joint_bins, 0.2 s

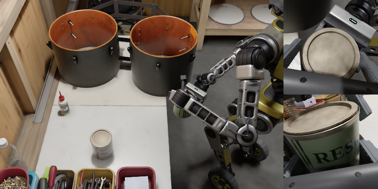R joints 35 -19 -91 65 -98 7 -47, 226 384 59, -4 98 -17, 100 4 0, 90. L joints -39 33 55 123 -83 99 -72, 229 370 106, 31 -61 -73, -90 -42 -3, 110. Torso joints 360. Camera -286 1159 1164, 47 -47 -75, -70 -71 0

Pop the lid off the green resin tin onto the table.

128 128 128 128 129 128 127 186 117 147 126 138 121 124 133 254 128
